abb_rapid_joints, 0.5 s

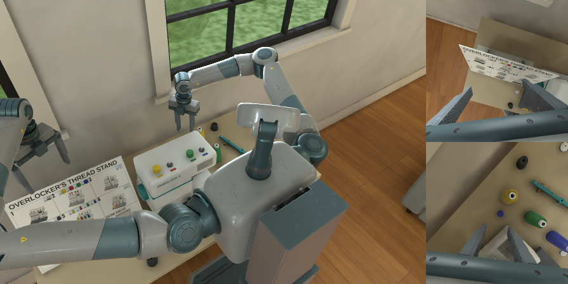R joints 102 25 -109 95 -80 76 -58, 624 -98 178, -1 0 -100, -81 -58 0, 54. L joints 145 69 -125 106 -69 102 -122, 482 480 398, 1 0 -100, 41 -91 0, 128. Torso joints 666. Base. Camera -308 422 1204, 56 -41 -72, -57 -82 3
T_ROB_R: MoveAbsJ [102.1,24.6,-108.7,95.1,-79.7,75.7,-58.3], vmax, fine, tool0;
T_ROB_R: g_MoveTo 53.5;
T_ROB_L: MoveAbsJ [145.3,69.3,-125.0,105.9,-68.7,101.9,-122.5], vmax, fine, tool0;
T_ROB_L: g_MoveTo 128.0;
Set_torso [666.3];
Set_base [0.0,0.0,0.0];

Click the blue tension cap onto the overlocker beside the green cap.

T_ROB_R: MoveAbsJ [93.8,25.0,-114.3,94.4,-88.1,67.1,-41.6], vmax, fine, tool0;
T_ROB_L: MoveAbsJ [145.2,69.4,-125.0,106.0,-68.8,101.8,-122.5], vmax, fine, tool0;
Set_torso [667.8];
